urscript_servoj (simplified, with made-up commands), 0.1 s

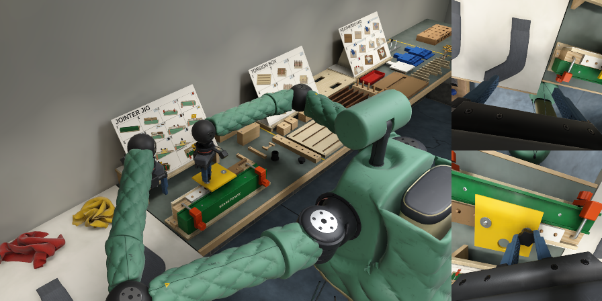R joints 90 16 -86 103 90 -94 -120, 671 140 153, 0 0 -100, -46 89 0, 28. L joints 105 77 -88 121 101 -102 45, 599 450 273, 0 0 -100, 0 -100 0, 110. Torso joints 632. Base. Camera -410 1044 1264, 60 -56 -58, -70 -72 -3
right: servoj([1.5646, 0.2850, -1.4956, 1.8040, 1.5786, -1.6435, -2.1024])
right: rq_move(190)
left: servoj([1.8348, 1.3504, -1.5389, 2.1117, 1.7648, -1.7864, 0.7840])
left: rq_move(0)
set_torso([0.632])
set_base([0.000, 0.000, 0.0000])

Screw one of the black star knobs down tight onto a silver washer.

right: servoj([1.5605, 0.2848, -1.4935, 1.8045, 1.5689, -1.6453, -1.6227])
right: rq_move(221)
set_base([0.000, 0.000, -0.0003])
